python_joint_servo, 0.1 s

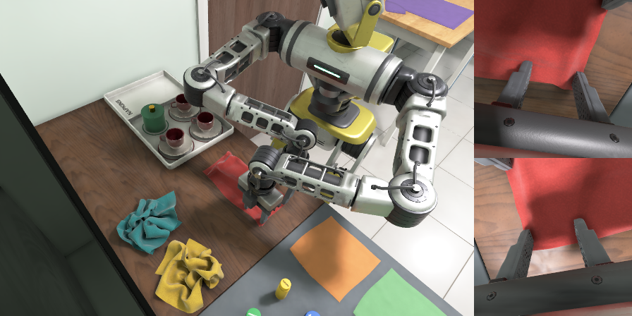R joints 84 5 -100 112 67 -89 118, 329 43 16, 26 -4 -97, -15 -99 0, 50. L joints 82 20 -93 97 81 -85 -111, 417 31 14, 0 0 -100, 15 99 0, 50. Torso joints 318. Base. Camera 813 236 750, -53 -38 -76, -63 78 5
right.servo_j([1.467, 0.082, -1.746, 1.951, 1.168, -1.559, 2.058])
right.gripper.move(0.050)
left.servo_j([1.426, 0.351, -1.624, 1.686, 1.421, -1.484, -1.946])
left.gripper.move(0.050)
torso.move(0.318)
base.move(0.000, 0.000, 0.000)

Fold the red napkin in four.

right.servo_j([1.463, 0.090, -1.752, 1.958, 1.161, -1.555, 2.060])
right.gripper.move(0.040)
left.servo_j([1.423, 0.345, -1.625, 1.681, 1.422, -1.484, -1.945])
left.gripper.move(0.042)
